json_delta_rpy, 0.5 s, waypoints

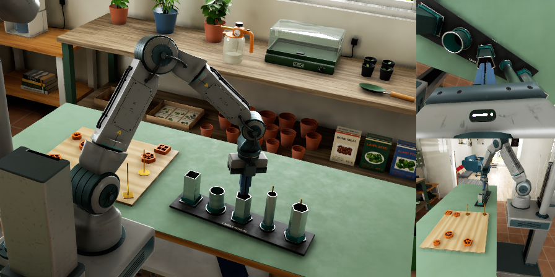R 422 -300 123, -1 0 -100, 55 -84 0, 3. Base. Camera -868 -679 1047, 81 32 -49, 40 -91 6

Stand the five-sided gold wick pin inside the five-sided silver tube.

{"arm": {"position": {"x": -0.4, "y": -0.2, "z": -6.4}, "rotation": {"roll": 0.0, "pitch": -0.1, "yaw": 0.0}, "grip": 0.00}, "base": {"forward": 0.1, "left": 0.1, "turn_left": 0.0}}
